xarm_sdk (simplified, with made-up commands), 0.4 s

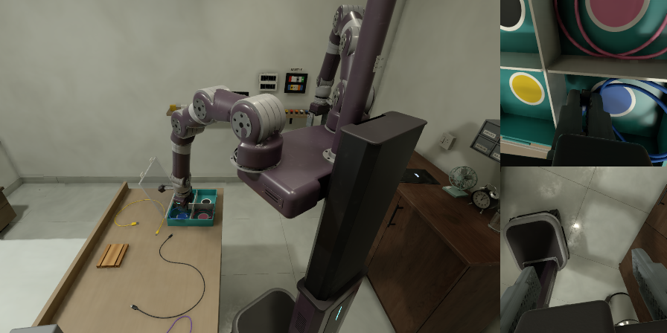R 343 -409 357, 0 0 -100, 0 -100 0, 94. L 498 243 39, 27 -8 -96, -64 73 -24, 9. Base. Camera -366 533 815, 67 -52 -53, -59 -81 4
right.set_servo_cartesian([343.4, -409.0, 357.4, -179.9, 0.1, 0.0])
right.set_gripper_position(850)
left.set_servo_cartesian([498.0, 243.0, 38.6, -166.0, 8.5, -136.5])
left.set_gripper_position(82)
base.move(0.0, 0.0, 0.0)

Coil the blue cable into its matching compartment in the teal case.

right.set_servo_cartesian([343.4, -408.7, 357.4, -180.0, 0.1, 0.0])
left.set_servo_cartesian([491.4, 238.0, 31.7, -176.0, 14.0, -187.0])
left.set_gripper_position(0)
